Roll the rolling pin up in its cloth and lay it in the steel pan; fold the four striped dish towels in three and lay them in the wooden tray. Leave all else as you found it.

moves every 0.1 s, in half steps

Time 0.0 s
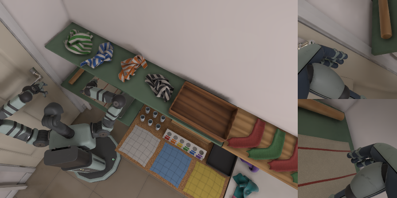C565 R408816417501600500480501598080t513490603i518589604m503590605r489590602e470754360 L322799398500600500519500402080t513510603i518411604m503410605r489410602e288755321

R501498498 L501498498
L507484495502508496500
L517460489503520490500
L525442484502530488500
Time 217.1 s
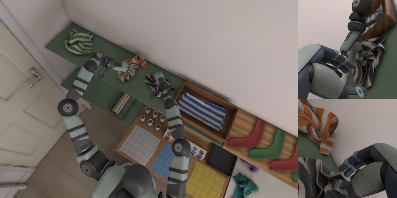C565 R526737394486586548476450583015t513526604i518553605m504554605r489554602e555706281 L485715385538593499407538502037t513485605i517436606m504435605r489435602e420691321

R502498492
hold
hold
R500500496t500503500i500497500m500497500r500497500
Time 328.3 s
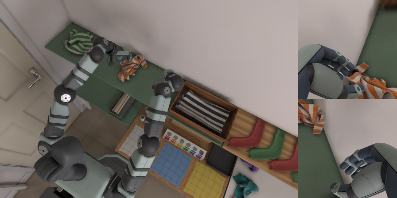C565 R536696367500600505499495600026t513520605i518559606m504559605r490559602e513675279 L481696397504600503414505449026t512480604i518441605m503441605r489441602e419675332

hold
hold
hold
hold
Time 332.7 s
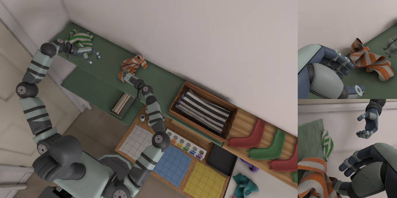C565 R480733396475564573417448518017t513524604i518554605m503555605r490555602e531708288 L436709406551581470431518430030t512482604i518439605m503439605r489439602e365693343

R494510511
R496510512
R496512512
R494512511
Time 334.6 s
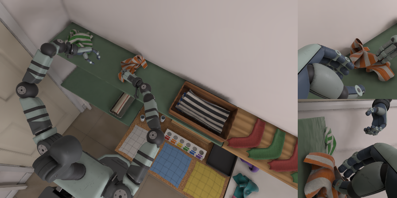C565 R477737401475564573417448518011t513527604i518550606m503551605r490552602e525713294 L436709405551581470431518430030t512482604i518439605m503439605r489439602e365693343

Rt500504500i500494500m500495500r500495500
Rt500504500i500494500m500495500r500495500
Rt500504500i500494499m500495500r500495500
Rt500504500i500494499m500495500r500495500
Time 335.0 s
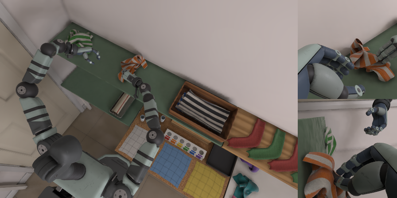C565 R477738402476564573417448518002t513530604i518544606m503546605r490546602e525713294 L436709406551581470431518430030t512482604i518439605m503439605r489439602e365693343

Rt500504500i500495499m500495500r500495500
Rt500505500i500495499m500495500r500495500
Rt500506500m500494500r500495500
Rt500505499i499497499m500498499
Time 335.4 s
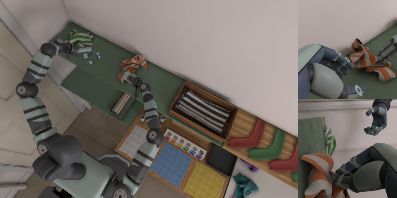C565 R477738401476564573417448518000t513531606i519542605m503542607r489540603e525713294 L436709406551581470431518430030t512482604i518439605m503439605r489439602e365693343

Rt501516494i498490496m501494497
Rt503528487i497483492m501490494
Rt504534482i497479489m501488493
hold
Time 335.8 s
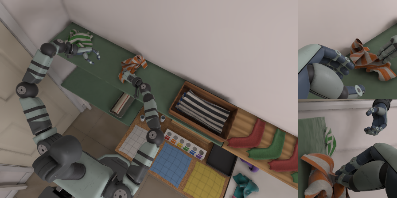C565 R477738401475564573417448518000t513535605i518540605m503540605r489539602e525713294 L436709405551581470431518430030t512482604i518439605m503439605r489439602e365693343

Rt504531483i497481490
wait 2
R502480492
R501462489
R501454489496504500500
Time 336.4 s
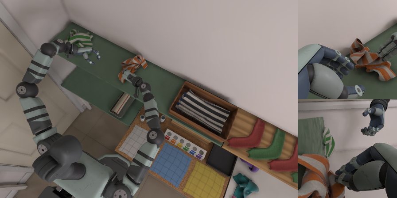C565 R477735401476564573417448518000t513535605i518540605m503540605r489539602e525710293 L436709406551581470431518430030t512482604i518439605m503439605r489439602e365693343

R501456489490506501500
R500454491485510503500
R499454493481514506500
R499454493478516507500
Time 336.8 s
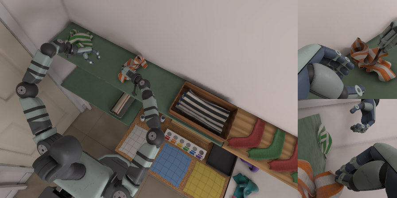C565 R477725400479571568419448529000t513535605i518541605m503540605r489539602e524703292 L436709405551581470431518430030t512482604i518439605m503439605r489439602e365693343

R501456494481514506500
R501472494487510502500
hold
R503498495
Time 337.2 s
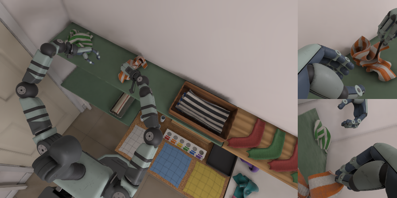C565 R477720399483577562423450540000t513535605i518541605m503540605r489539602e521698291 L436709405551581470431518430030t512482604i518439605m503439605r489439602e365693343

hold
hold
hold
hold
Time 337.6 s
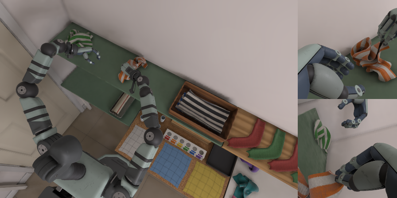C565 R478720399483577562423450540000t513535604i518541605m503540605r489539602e521698291 L436709406551581470431518430030t512482604i518439605m503439605r489439602e366693343

hold
hold
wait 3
R499480493492506507500 L495498497498498499500
R496462491483514514500 L489498499496498498500
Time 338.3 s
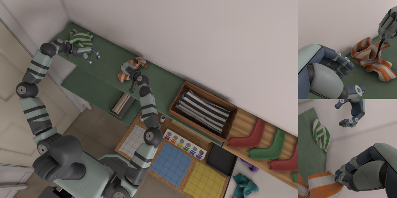C565 R478717399482578559426449544000t513536604i518541605m503540605r489539602e521697291 L436709406552580470432517429030t512482604i518439605m503439605r489439602e365693343

R494452490480516516500 L487498500495496497500
R495454488480516516500 L488500501495496497500
R497454489480518516500 L488500501495498497500
R499456490479518518500 L490500501494498499500
